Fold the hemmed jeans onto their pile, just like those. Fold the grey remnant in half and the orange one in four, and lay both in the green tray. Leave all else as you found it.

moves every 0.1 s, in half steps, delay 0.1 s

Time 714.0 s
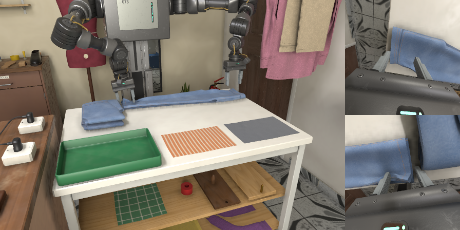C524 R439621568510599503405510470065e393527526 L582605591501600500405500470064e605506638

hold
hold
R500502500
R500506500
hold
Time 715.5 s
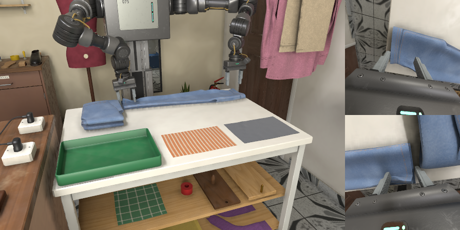C524 R441619566507600502405508470065e395524525 L582605591500600500405500470064e605506638

R503506490
R503508492
R502510496
R500510498
R500508498500500500497
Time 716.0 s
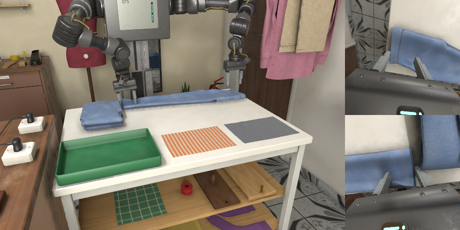C524 R441621564507600502405508470065e395525525 L582605591500600500405500470064e605506638

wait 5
R500502500
R500504500
hold
hold
R502504500500498500495
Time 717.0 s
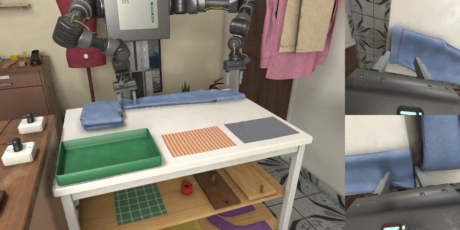C524 R441622564507600502405508470062e395526526 L582605591500600500405500470064e605506638

R504504502500500498490
R506504501502500496500
R506504503502500496490
R508504503502500496500
R508504503502500496493
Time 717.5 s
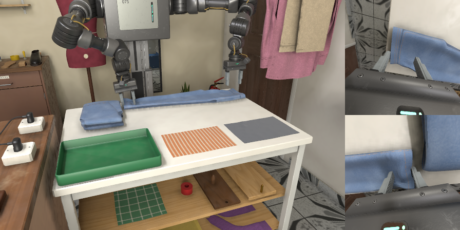C524 R442621564509600503405509470047e394526526 L582605591501600500405500470064e605506638

R510504503503500494500
R508504503501500494494
R510504503501500494500
R508504503502500496494
R511504505504500496500
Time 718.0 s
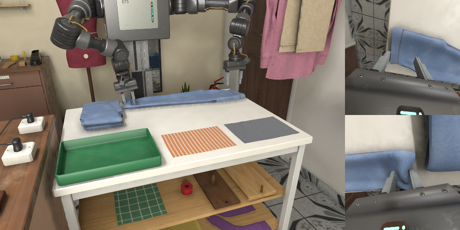C524 R444621564513599504406513470030e392527526 L582605591501600500405501470064e605506638

R509504505502500496494
R509504505501500494500
R506504503501500494494
R508504503
R506502503502500496494
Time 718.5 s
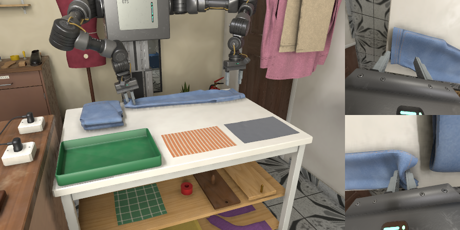C524 R446621565516599505406517470018e391528526 L582605591501600500405500470064e605506638

hold
R504504502
hold
hold
R500504502502500500495
Re502496500
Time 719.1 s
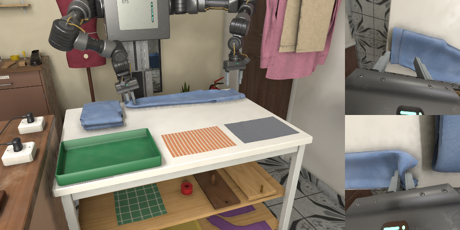C524 R447621565518598505407519470013e390528526 L582605591501600500405500470064e605506638

R500504500500500500494
R500504500500500500494
hold
hold
hold
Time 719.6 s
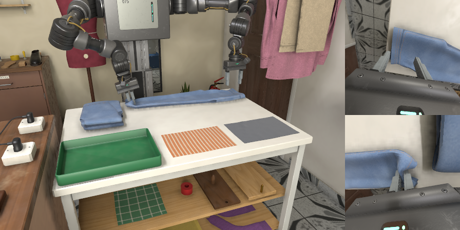C524 R447621565518598506407519470009e390527526 L582605591501600500405500470064e605506638

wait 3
R498498500
R500488502500500502500
R502480502498500502500
R506472501498500504500
R506468503
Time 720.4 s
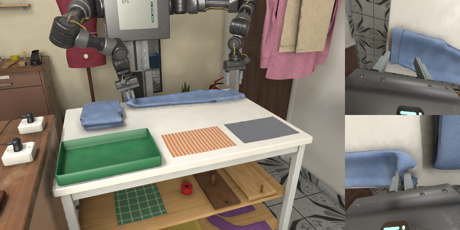C524 R447619565517598505406518470009e392526525 L582605591501600500405500470064e605506638

R511464505498500504500
R513464505498500504500
R515462504498500504500
R519464506500500504500
R521466508498500504500
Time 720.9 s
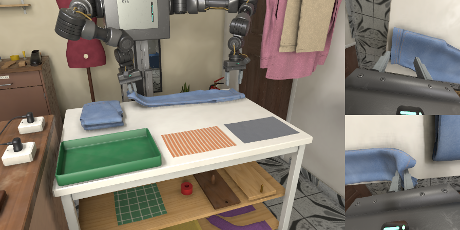C524 R450609566514599504406515469009e399518524 L582605591501600500405500470064e605506638

R523470509498500504500
R525472509498500504500
R525476509
R523480507498500504500
R519484506
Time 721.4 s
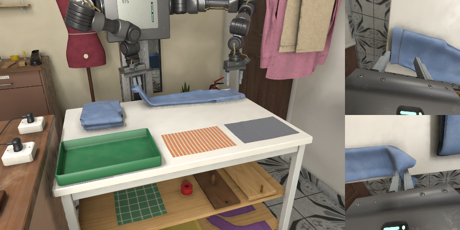C524 R457602569511599503405511469009e410511525 L582605591500600500405500470064e605506638

R515488506
R508494503
hold
hold
hold
R506496503
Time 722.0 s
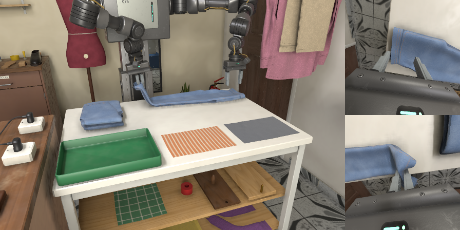C524 R459600569510599503405510469009e414508526 L582605591500600500405500470064e605506638

R515492506500500502500
R523488507
R529488509
R534490512500500502500
R538492512498500502500
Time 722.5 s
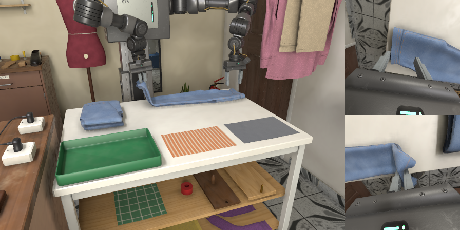C524 R463598571509600503405509469009e419507528 L582605591500600500405500470064e605506638

R542496513e549490521
R546498515
R548502517500500502500
R548504519
R548512517498500502500
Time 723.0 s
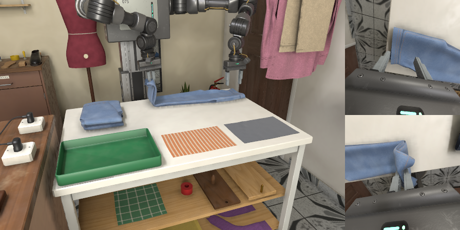C524 R474598574507600503405507469009e430505532 L582605591500600500405500470064e605506638

R548518517498500502500
R544524515
R542528513498502502500
R538532512
R531534511498500502500
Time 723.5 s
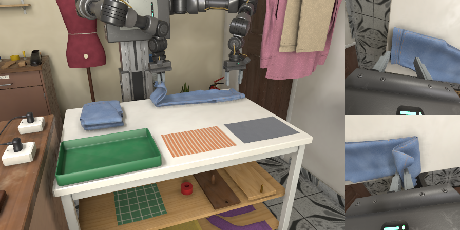C524 R486603578505600502405505470009e442509539 L582605591501600500405500470064e605506638

R527534509
R523534507
R517532506500500500500
R513530505500500502500
R510526503
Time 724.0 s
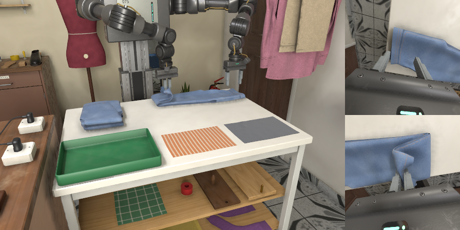C524 R493611580503600501405503469009e448516545 L582605591500600500405500470064e605506638

R506520503
R502512502498500500500
hold
hold
hold
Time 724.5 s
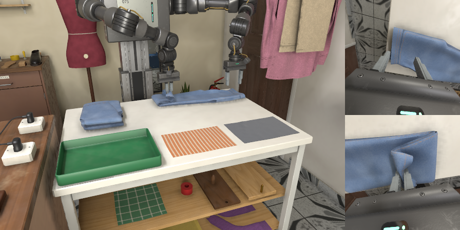C524 R495616581502600501405502469009e450519547 L582605591500600500405500470064e605506638

hold
R502498500500500500516
R504496502502500500531
R504496502
R504496502500500498530
R504496502
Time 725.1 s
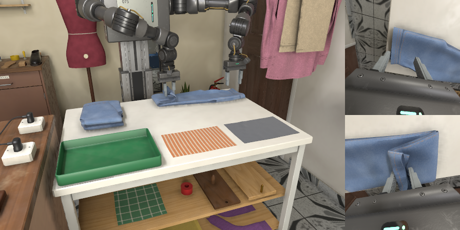C524 R495615581502600501405503469040e450519547 L582605591500600500405500470064e605506638

R504494504500500498516
R504494502
R504496502502500498516
R504496502
R504496502500500498517
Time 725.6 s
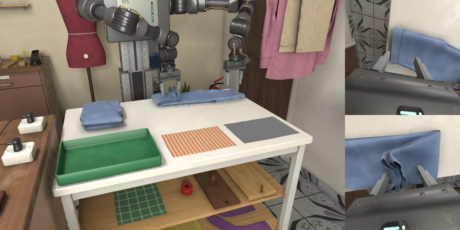C524 R497614581504600501405504469083e450518547 L582605591500600500405500470064e605506638

R504496502
R504496502
hold
hold
hold
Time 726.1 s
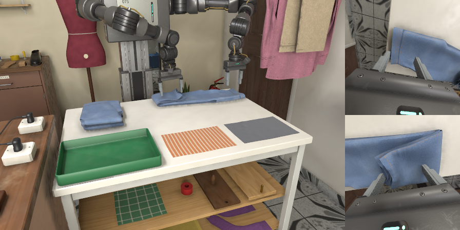C524 R498613582505600501405505469100e451518547 L582605591500600500405500470064e605506638

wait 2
R500494500 L500502502
R498488500502500500494 L502504502500500502500
R498482500 L504506504
R498480498500500498490 L504506504
R498480498500500498500e497478494 L502506504498500502500
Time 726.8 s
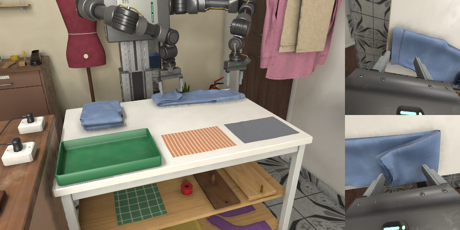C524 R497611581505600502405505469100e450517547 L583606591500600500405500470064e605506639

R498480498500500498496 L504508504
R496482496 L506510503
R494486497502500498492 L507510505500500502500
R489492493502500498500 L504510504
R483496488502500496491 L504510504498500502500
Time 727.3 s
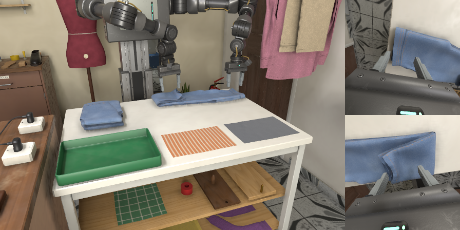C524 R497607581507600502405507469078e449512545 L584608592498600500405498470064e605507640

R470498485501500494500 L504512504498500502500
R460500480503500494491 L504512504
R453502477503500494500 L502512502500500502500
R453502475503500494493 L502512500498500502500
R457502479501500494500 L502514502
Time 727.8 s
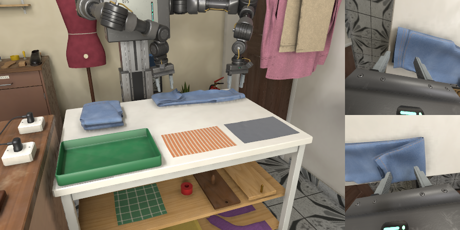C524 R489606577511599504405512470060e439513538 L585611593496600499405496470064e605508642

R466504484501500494500 L502514502
R474514487502500496500 L502514502500500502500
R483524488502500496500 L502514502
R487530491502500496500 L500514500
R491530495502500496500 L500514500
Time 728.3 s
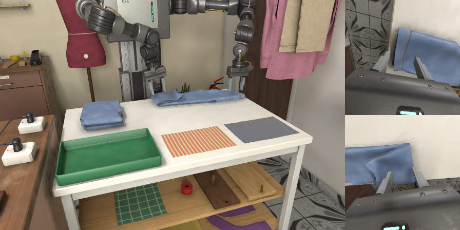C524 R481609573516599505406517470053e428516532 L586615593495600498405494470064e605510642

R496528498 L500514500
R498526500 L500512500
R500522500 L500512500498500502500
R500520500 L500510500
R500516500 L500510500
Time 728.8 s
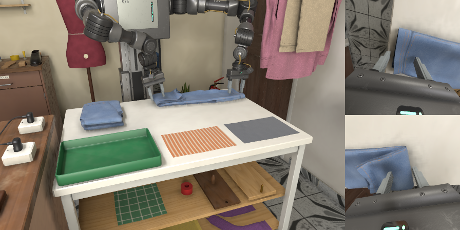C524 R480616572518598506407519470053e425522532 L586618593494600498405494470064e605512641

R500514500 L500508500
R500512500 L500508500
R500510500 L500506500
hold
hold
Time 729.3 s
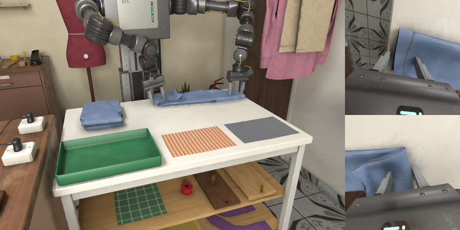C524 R480619572518598506407519470053e424525533 L586620593494600498405493470064e605513641

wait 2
R500504500500500502500 L500502500
R500506500498500504500 L500504500
R500508500498500504500 L500506500
R500506500498500504500 L500506500
R498506500
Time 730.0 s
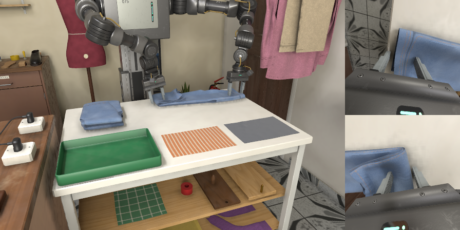C524 R480620572516599505406517470053e426525533 L586621593494600498405493470064e605514641

hold
L500502500
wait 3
R500502500500500500495 L500502500500500500494
R502502502 L498502500
R504504502502500498490 L494502499500500502488
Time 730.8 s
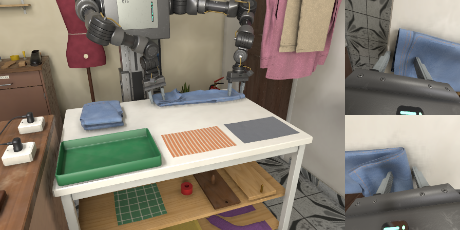C524 R480621572515599505406516470053e426525534 L586622593493600498405493470064e605514641

R504504502502500496500 L494502499500500502500
R502504502502500496495 L494502499500500502494
R504504502502500496500 L494502499500500502500
R504504502502500496495 L494502499500500502494
R504502502502500496500 L494502497498500502500
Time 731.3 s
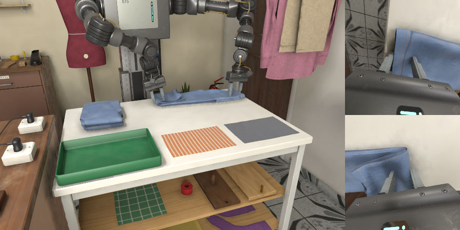C524 R481621572519598506407520470039e425526533 L584622593491600497405491470046e605514641

R504502502502500496494 L494502497498500502494
R506502501502500496500 L492502497
R506504501502500496495 L492502499500500502494
R506504501502500496500 L492502497500500504500
R504504502502500496494 L494502499498500504493
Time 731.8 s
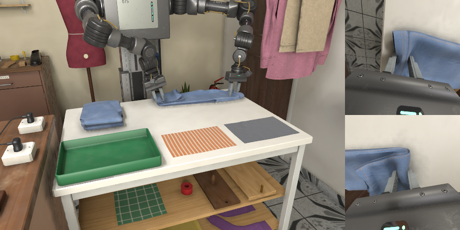C524 R483621573523597507408524470026e423527533 L583621592489599496405489470030e605514641

R506502503502500496500e498500498 L494502497
R506502501502500496492 L494502499500500502494
R506502501502500496500 L492502497500500502500
R504504502502500496491 L494502497500500502493
L494502497498500502500
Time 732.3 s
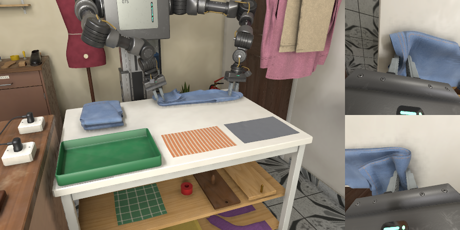C524 R484620573527596509409528471019e421527532 L581621592487599496406486470019e605515641

L496502498
L498502498500500502500
hold
R502506500500500502504
R502506500500500500490 L500502500500500500494
